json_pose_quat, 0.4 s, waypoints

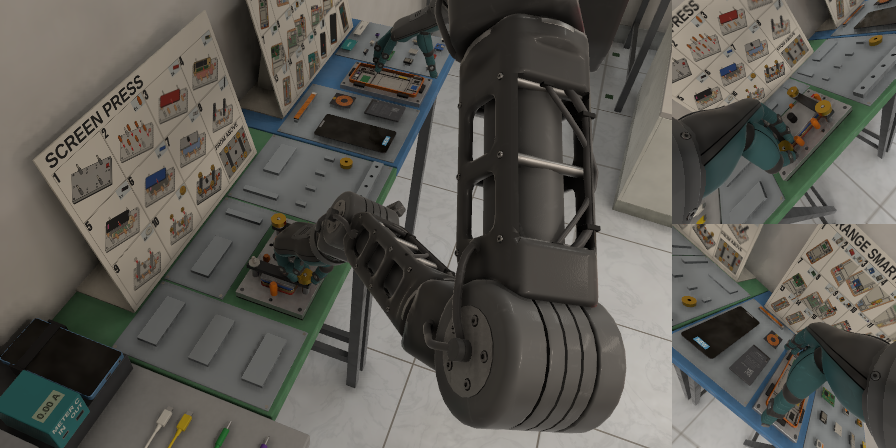R 157 -338 91, 0 0 -100, 100 0 0, 96, tips 15 -12 123, 21 106 124, 4 106 125, -13 107 122. L 234 217 57, 0 0 -100, -89 46 0, 13, tips 19 -34 123, 26 -62 125, 1 -63 125, -10 -42 59. Base. Camera 83 781 801, 13 -67 -73, -98 -21 2
{"right": {"position": [0.157, -0.338, 0.091], "rotation": [0.002, -0.707, -0.707, 0.000], "gripper": 0.096, "thumb": [0.015, -0.012, 0.123], "index": [0.021, 0.106, 0.124], "middle": [0.004, 0.106, 0.125], "ring": [-0.013, 0.107, 0.122]}, "left": {"position": [0.234, 0.217, 0.057], "rotation": [0.000, -0.522, 0.853, 0.001], "gripper": 0.013, "thumb": [0.019, -0.034, 0.123], "index": [0.026, -0.062, 0.125], "middle": [0.001, -0.063, 0.125], "ring": [-0.010, -0.042, 0.059]}, "base": [0.000, 0.000, 0.000]}

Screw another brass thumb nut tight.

{"right": {"position": [0.158, -0.339, 0.091]}, "left": {"position": [0.238, 0.218, 0.058], "rotation": [-0.001, -0.588, 0.809, -0.001], "gripper": 0.037, "thumb": [0.014, -0.020, 0.125], "index": [0.023, -0.072, 0.126], "middle": [0.007, -0.071, 0.125], "ring": [-0.010, -0.040, 0.065]}}
